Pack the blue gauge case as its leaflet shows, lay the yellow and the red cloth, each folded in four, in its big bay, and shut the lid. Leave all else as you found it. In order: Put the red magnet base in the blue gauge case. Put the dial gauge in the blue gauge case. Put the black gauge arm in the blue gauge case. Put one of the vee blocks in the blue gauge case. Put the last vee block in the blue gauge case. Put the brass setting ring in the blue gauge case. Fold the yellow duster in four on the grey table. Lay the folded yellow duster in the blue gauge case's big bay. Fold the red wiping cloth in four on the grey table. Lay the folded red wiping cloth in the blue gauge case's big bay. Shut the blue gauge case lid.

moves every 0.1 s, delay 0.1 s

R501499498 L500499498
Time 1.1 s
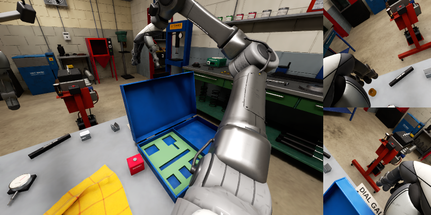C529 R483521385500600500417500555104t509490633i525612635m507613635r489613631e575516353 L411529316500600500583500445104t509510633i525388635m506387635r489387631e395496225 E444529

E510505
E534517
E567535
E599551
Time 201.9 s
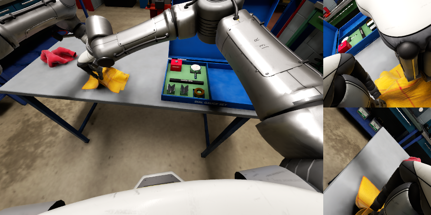C554 R427593362502598518401500513000t516537634i518553635m507549567r488547560e538526341 L430593386500600500401500513000t518454633i517438635m507452568r489453560e386539309 E492554

R502455499t505539482e500474494 L502455499t504469484
R501452498t505539482e499474493 L502452498t504469484
R501453498t505539482e499477493 L501453498t504469484
R501455499t505539482e498480493 L501455499t504469484
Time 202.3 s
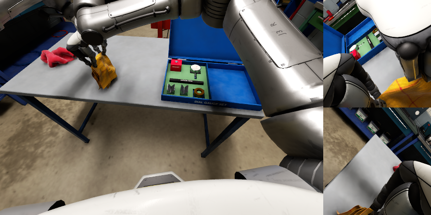C554 R427574362502598518401500513000t516537635i518553635m507549567r488547560e538516339 L430574386500600500401500513000t518454633i517438635m507452568r489453560e387531309 E492554

R501462500t505539482e498485494 L501463499t504469484
R501474499t505538482e497491496 L501474499t504469484
R501486499t505538482e498497498 L501486499t504469484
R501494499t505539482e498499499 L501495499t504469484
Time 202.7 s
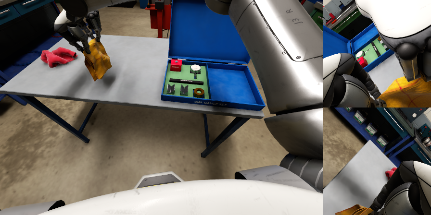C554 R427561363502598518401500513000t516537634i518553635m507549567r488547560e538508336 L430560386500600500401500513000t518454633i517438635m507452568r489453560e390523309 E492554

Rt505539482e498502500 Lt504469484
Rt505539482 L502499499t504469484
Rt505538482 Lt504469484
Rt505538482 Lt504469484
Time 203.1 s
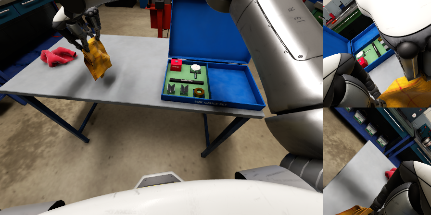C554 R427560363502598518401500513000t516537635i518553635m507549567r488547560e538507336 L430560386500600500401500513000t518454633i517438635m507452568r489453560e390523310 E492554

Rt505539482 Lt504469484
Rt505539482 Lt504469484
Rt505539482 Lt504469484
Rt505538482 Lt504469484
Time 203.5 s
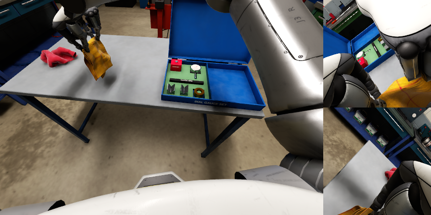C554 R427560363502598518401500513000t516537635i518553635m507549567r488547560e538507336 L430560386500600500401500513000t518454633i517438635m507452568r489453560e390523310 E492554

Rt505538482 Lt504469484
Rt505539482 Lt504469484
Rt505539482 Lt504469484
Rt505538482 Lt504469484
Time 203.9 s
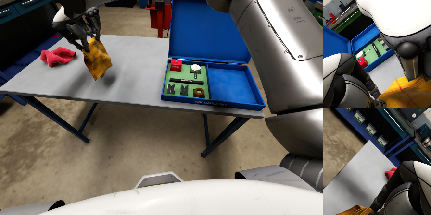C554 R427560363502598518401500513000t516537635i518553635m507549567r488547560e538507336 L430560386500600500401500513000t518454633i517438635m507452568r489453560e390523310 E492554

Rt505538482 Lt504469484
Rt505538482 Lt504469484 B500499499
Rt505539482 Lt504469484 B500494492
Rt505539482 Lt504469484 B501484478
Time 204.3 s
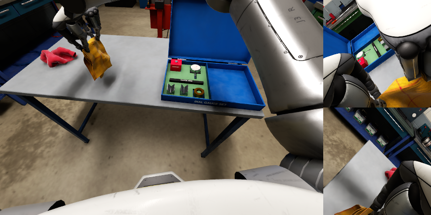C554 R427560363502598518401500513000t516537634i518553635m507549567r488547560e538507336 L430560387500600500401500513000t518454633i517438635m507452568r489453560e390523309 E492554

Rt505538482 Lt504469484 B502473462
Rt505538482 Lt504469484 B502463448
Rt505539482 Lt504469484 B501456439
Rt505539482 Lt504469484 B501451433
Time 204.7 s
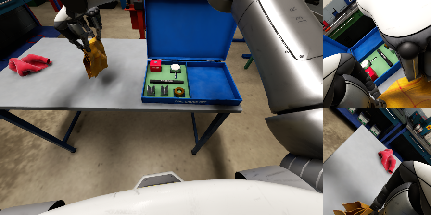C554 R428560363503598518401500513000t516537635i518553635m507549567r488547560e535507336 L432560387500600500401500513000t518454633i517438635m507452568r489453560e387523306 E492554

Rt505539482 Lt504469484 B501452433
Rt505539482 Lt504469484 B502455436
Rt505539482 Lt504469484 B502461445
Rt505539482 Lt504469484 B501470457
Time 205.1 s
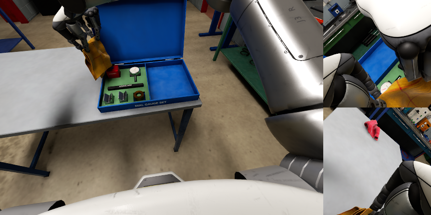C554 R427560362502598518401500513000t516537635i518553635m507549567r488547560e533507336 L430560386500600500401500513000t518454633i517438635m507452568r489453560e385523306 E492554

Rt505539482 Lt504469484 B501481473
Rt505539482 Lt504469484 B501493489
Rt505539482 Lt504469484
Rt505539482 Lt504469484
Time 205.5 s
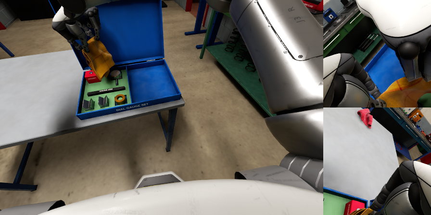C554 R427560362502598518401499513000t516537635i518553635m507549567r488547560e537507336 L430560386499600500401499513000t518454633i517438635m507452568r489453560e389522309 E492554

Rt505539482 Lt504469484
Rt505539482 L505498499t504469484
Rt505539482 Lt504469484
Rt505539482 Lt504469484
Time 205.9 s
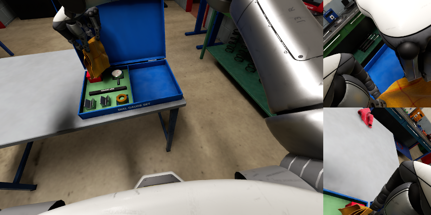C554 R427560363502598518401500513000t516537635i518553635m507549567r488547560e538507336 L430560386500600500401500513000t518454633i517438635m507452568r489453560e390523309 E492554

Rt505539482 Lt504469484
Rt505539482 Lt504469484
Rt505539482 Lt504469484
Rt505539482 Lt504469484
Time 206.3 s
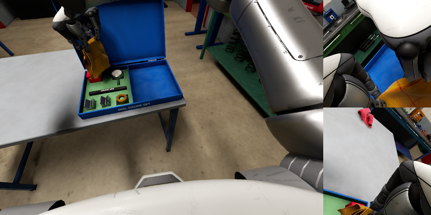C554 R427560363502598518401500513000t516537635i518553635m507549567r488547560e538507336 L430560386500600500401500513000t518454633i517438635m507452568r489453560e390523309 E492554

Rt505539482 Lt504469484
Rt505539482 Lt504469484
Rt505539482 Lt504469484
Rt505539482 Lt504469484
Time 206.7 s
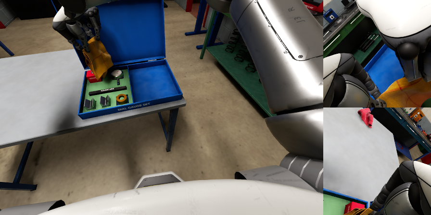C554 R427560363502598518401500513000t516537635i518553635m507549567r488547560e538507336 L430560386500600500401500513000t518454633i517438635m507452568r489453560e390523310 E492554

Rt505539482 Lt504469484
R504502497500498501500t505539482 L502502497500497501500t504469484
R508506495500494502500t505539482 L502506495500494502500t504469484
R513512493500489503500t505539482 L503513492500489502500t504469484
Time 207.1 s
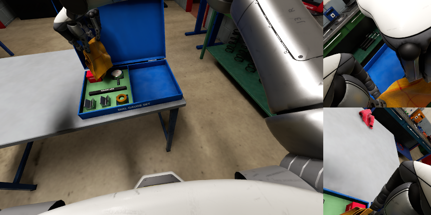C554 R428561362501598518401499511000t516537635i518553635m507549567r488547560e539507336 L431561386499600500401499510000t518454633i517438635m507452568r489453560e390523309 E492554

R519519491500484503500t505539482 L504519489500484503500t504469484
R524523491499481504500t505539482 L508522489500482504500t504469484
R529524492499481505500t505539482 L512523490500482505500t504469484
R533522496499486505500t505538482 L519521494500485505500t504469484e496499496
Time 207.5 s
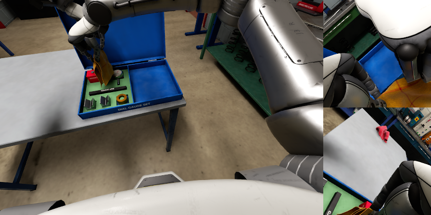C554 R436569359492598517401494487000t516537635i518553635m507549567r488547560e550516341 L433569382494600498401494487000t518454633i517438635m507452568r489453560e381524303 E492554

R535518500499491505500t505538482e535523505 L526517499500490505500t504469484e507498506
R536513504498495504500t505538482e535519502 L531513504500495504500t504469484e516500515
R536511507498498504500t505538482e536517500 L535510507500499504500t504469484
R536510508498499504500t505538482 L536509508499500504500t504469484
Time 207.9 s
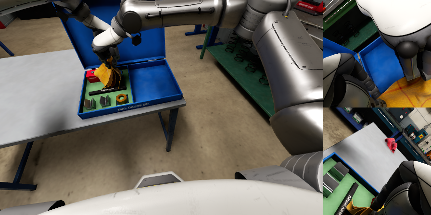C554 R450577360482597514404486475000t516537635i518553635m507549567r488547560e566525343 L443577383487599496404486474000t518454633i517438635m507452568r489453560e382523303 E492554

R536510508499500503500t505538482 L536509508499500504500t504469484
R535509508499500504500t505538482 L535509508500500504500t504469484
R534509508498500504500t505538482 L535509507500500504500t504469484
R534511507498500504500t505538482e530517493 L534510507499500505500t504469484e533502518
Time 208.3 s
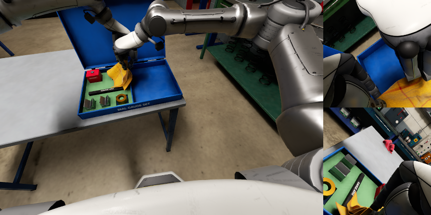C554 R465581363476596512405480475000t516537635i518553635m507549567r488547560e582532342 L458581387481598494405480474000t518454633i517438635m507452568r489453560e393524312 E492554

R533511507499500505500t505538482e529517492 L532511507499500505500t504469484e535502518
R531511507499500505500t505538482e527519491 L531511507500500505500t504469484e535504517
R529511507498500505500t505538482e524520491 L529511506500500505500t504469484e535505516
R528512506498500504500t505538482 L528511506499500504500t504469484
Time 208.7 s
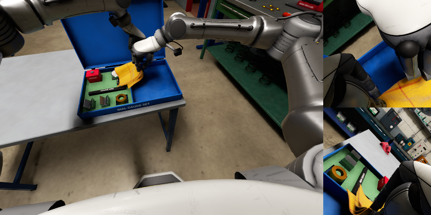C554 R478586367469595510407472475000t516537635i518553635m507549567r488547560e595539338 L472586390473596492407472475000t518454633i517438635m507452568r489453560e407524319 E492554

R527512506499500503500t505538482 L526511506500500504500t504469484
R524512505499500503500t505538482 L525511505500500503500t504469484
R523511505499500502500t505538482 L523511504500500502500t504469484
R521512504500500501500t505538482 L521512504t504469484
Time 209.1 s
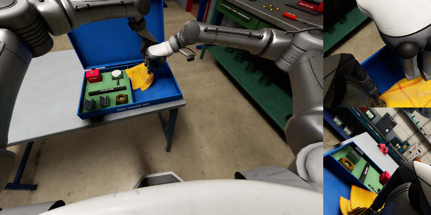C554 R489592370464593509409467476000t516537635i518553635m507549567r488547560e605547333 L483592393468594491409467475000t518454633i517438635m507452568r489453560e420527324 E492554

R519512504500500501500t505538482 L519512504500500501500t504469484
R517513504t505538482 L517512503t504469483
R516513503t505538482e505509496 L516512503t504469483
R513511502t505538482e504505497 L513511503t504469484
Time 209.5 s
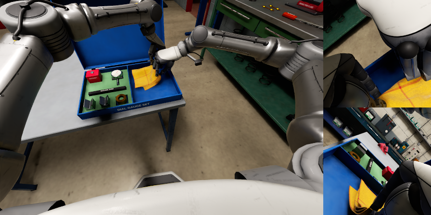C554 R497597372463592508409466476000t516537634i518553635m507549567r488547560e611552329 L491597395467594490409465476000t518454633i517439635m507452568r489453560e430531327 E492554

R511509502t505538482 L511509502t504469484e518508502
R507506501t505538482 L508506500t504469484e513506501
R505503500t505538482 L504503500t504469484e510504501
Rt505538482 L501502499501501500500t504469484
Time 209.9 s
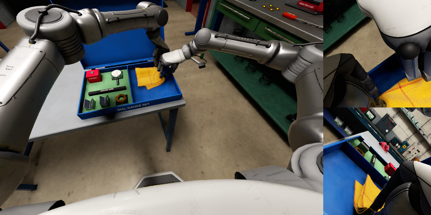C554 R502601373463592508409466476000t516537634i518553635m507549567r488547560e613553328 L496601397467594490409466475000t518454633i517439635m507452568r489453560e437534328 E492554

R500500499t505538482 Lt504469484
Rt505538482 Lt504469484
Rt505538482 Lt504469484
Rt505538482 Lt504469484
Rt505538482 Lt504469484
R498499499t505538482 Lt504469484
R497498499t505538482 L497499498t504469484
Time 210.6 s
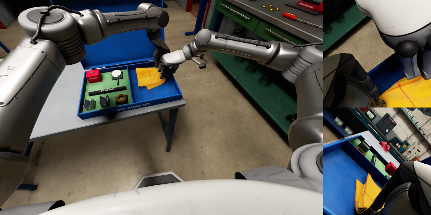C554 R502602373463593508409466476000t516537634i518553635m507549567r488547560e613554327 L496602397467594491409466476000t518454633i517438635m507452568r489453560e437534328 E492554

Rt505538482 Lt504469484
Rt505538482 Lt504469484
Rt505538482 Lt504469484
Rt505538482 Lt504469484
R499499499500500502500t505538482 Lt504469484
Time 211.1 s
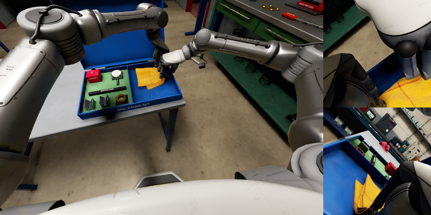C554 R502602374463593508409466476000t516537634i518553635m507549567r488547560e613554328 L495602397467594491409466476000t518454633i517438635m507452568r489453560e437534328 E492554

R500498499498500506500t505538482 L499498498500500501500t504469484
R502498499497500511500t505538482 L500498498499500503500t504469484
R505497498495500517500t505538482 L501498497499500505500t504469483
R506497499494500522500t505538482 L501497497499499506500t504469483
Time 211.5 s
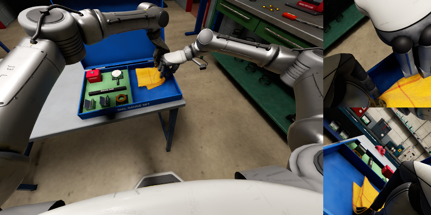C554 R502601373455589506413457477000t516537634i518553635m507549567r488547560e615558326 L496602397465593491410464476000t518454633i517438635m507452568r489453560e438534328 E492554

R505497499494500525500t505538482 L501497497498500506500t504469484
R505497499494500524500t505538482 L500498497498500506500t504469484
R504498499495500519500t505538482e490551485 L500499497499500505500t504469484
R502499499497500513500t505538482e488540489 L499498498500500503500t504469484
